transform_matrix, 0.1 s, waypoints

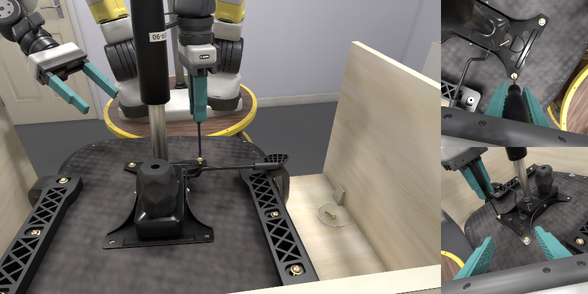R 434 -173 369, 47 68 -57, 82 -57 0, 74. L 496 42 350, 6 -3 -100, -98 -21 -5, 27. Camera 1071 21 645, -82 10 -56, 13 99 -2
right matrix: 0.325 0.821 0.469 0.434 0.467 -0.571 0.675 -0.173 0.822 0.000 -0.569 0.369; gripper: 0.074
left matrix: 0.213 -0.976 0.055 0.496 -0.976 -0.215 -0.034 0.042 0.046 -0.047 -0.998 0.350; gripper: 0.027

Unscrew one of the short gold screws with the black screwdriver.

right matrix: 0.327 0.825 0.461 0.434 0.468 -0.565 0.680 -0.172 0.821 -0.007 -0.571 0.369
left matrix: 0.771 -0.634 0.059 0.498 -0.633 -0.773 -0.039 0.042 0.070 -0.008 -0.997 0.348; gripper: 0.000
